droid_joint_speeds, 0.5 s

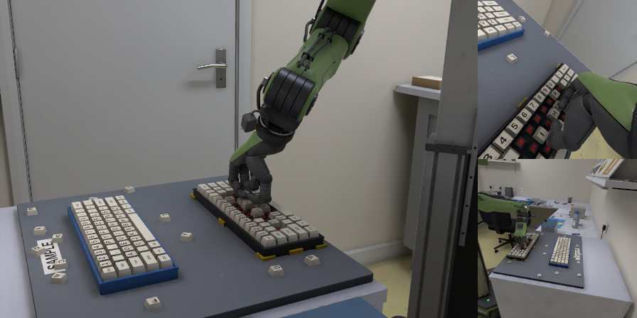R joints -21 26 100 -95 125, 232 -384 35, 6 11 -99, -49 -86 -13, 13, tips 17 27 106, 18 65 106, 7 43 74, -10 40 66. Torso joints 930. Base. Camera 1012 -25 364, -86 -42 -28, -44 90 1

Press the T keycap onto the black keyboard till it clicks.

[0.03, 0.00, -0.02, -0.01, 0.00, 0.83, 0.000, 0.000, 0.000, 0.000, 0.006, 0.003, 0.000, 0.000, 0.000, 0.000, 0.000, 0.000, 0.000, 0.000, 0.000, 0.000]
